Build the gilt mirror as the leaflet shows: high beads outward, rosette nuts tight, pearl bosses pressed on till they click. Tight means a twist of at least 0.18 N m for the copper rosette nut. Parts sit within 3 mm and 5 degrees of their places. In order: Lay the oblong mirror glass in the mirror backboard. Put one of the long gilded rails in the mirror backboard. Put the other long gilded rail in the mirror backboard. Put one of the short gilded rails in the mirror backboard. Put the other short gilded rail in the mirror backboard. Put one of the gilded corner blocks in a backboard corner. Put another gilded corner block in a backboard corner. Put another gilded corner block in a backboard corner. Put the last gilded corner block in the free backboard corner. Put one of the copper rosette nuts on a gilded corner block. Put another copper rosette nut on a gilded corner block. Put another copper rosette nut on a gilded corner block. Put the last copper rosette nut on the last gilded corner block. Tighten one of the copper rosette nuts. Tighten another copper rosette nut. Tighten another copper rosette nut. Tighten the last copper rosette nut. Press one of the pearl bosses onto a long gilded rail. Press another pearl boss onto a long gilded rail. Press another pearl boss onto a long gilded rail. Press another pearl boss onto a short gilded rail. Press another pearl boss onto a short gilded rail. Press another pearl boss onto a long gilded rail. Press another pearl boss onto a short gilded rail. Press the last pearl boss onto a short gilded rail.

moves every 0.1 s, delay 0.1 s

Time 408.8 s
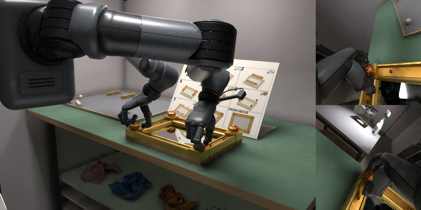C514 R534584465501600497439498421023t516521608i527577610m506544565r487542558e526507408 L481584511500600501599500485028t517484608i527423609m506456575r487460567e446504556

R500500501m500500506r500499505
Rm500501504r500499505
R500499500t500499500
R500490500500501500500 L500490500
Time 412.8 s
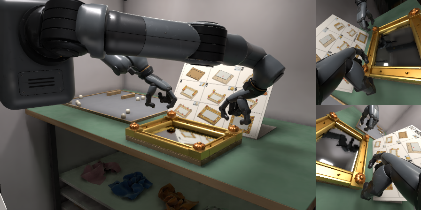C514 R568576506499600502448498585028t517516608i527577609m506544575r487540566e525508425 L504575544502600499400502506028t517484608i527423609m506456575r487460567e401495577

R500499499 L508501508500473500500
L508501507500474500500
R500500500 L508500507501474500500
L507502507501474501500e521509496
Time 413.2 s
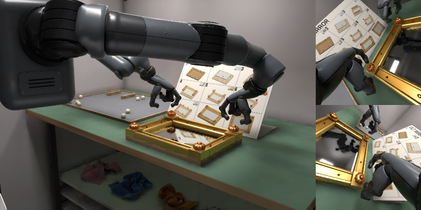C514 R568576506499600502448498585028t517516608i527577609m506544575r487540566e525508425 L507575548503600499406502466028t517484608i527423609m506456575r487460567e404501577

L508502507501474501500e523507495
L508503506501475500500e523509494
L507505506500477500500e523509493
L505504504500485500500
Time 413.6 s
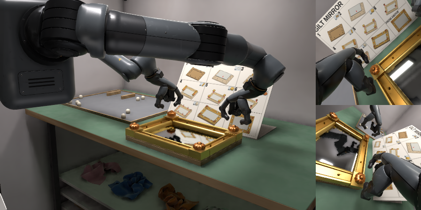C514 R568576506499600502448498585028t517516608i527577609m506544575r487540566e525508425 L511576551502600501426503432028t517484608i527423609m506456575r487460567e413505575

hold
L499500500500499501500
hold
hold
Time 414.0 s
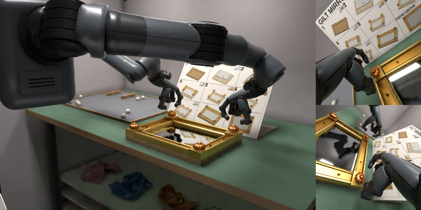C514 R568576506499600502448498585028t517516608i527577609m506544575r487540566e525508425 L512577552502600501437502423028t517484608i527423609m506456575r487460567e417506573

hold
Le495514500
Le491532498
Le491539495
